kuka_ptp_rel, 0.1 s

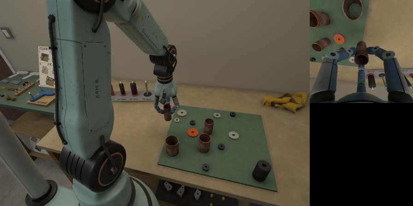R joints 14 7 126 1 40 -83, 349 -88 167, 1 -1 -100, 37 93 -1, 26, tips 0 -21 146, 19 11 146, -17 10 146. Torso joints 300. Base. Camera -204 -253 664, 73 29 -62, 30 -95 -9

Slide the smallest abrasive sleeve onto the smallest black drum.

PTP_REL {A1 -3.18, A2 1.03, A3 -1.97, A4 -0.21, A5 0.65, A6 2.81}
GRIP(11.2)
